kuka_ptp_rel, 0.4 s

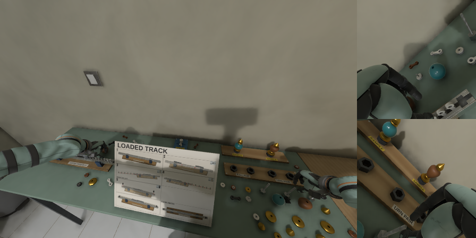R joints 67 97 -95 114 48 -34 82, 445 -424 103, 0 0 -100, 100 -7 0, 9, tips 13 24 104, 13 54 105, 5 37 62. L joints 23 94 -40 105 70 -41 57, 458 477 114, 0 0 -100, -99 -13 0, 13, tips 12 -21 104, 13 -58 105, 5 -36 62. Torso joints 264. Base. Head 10 31. Camera 136 15 627, 79 14 -59, 16 -99 -2

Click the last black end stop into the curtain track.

R: PTP_REL {A1 -1.22, A2 -2.69, A3 -1.95, A4 -2.12, A5 -6.05, A6 1.27, A7 4.97}
R: GRIP(6.9)
R: SET_thumb({thumb_x 0.1, thumb_y 0.6, thumb_z -0.1})
R: SET_index({index_x 0.3, index_y -2.8, index_z -0.5})
R: SET_middle({middle_x 0.0, middle_y -0.1, middle_z -1.1})
L: PTP_REL {A1 -0.09, A2 -0.06, A3 -0.02, A4 -0.02, A5 -0.14, A6 0.08, A7 0.04}
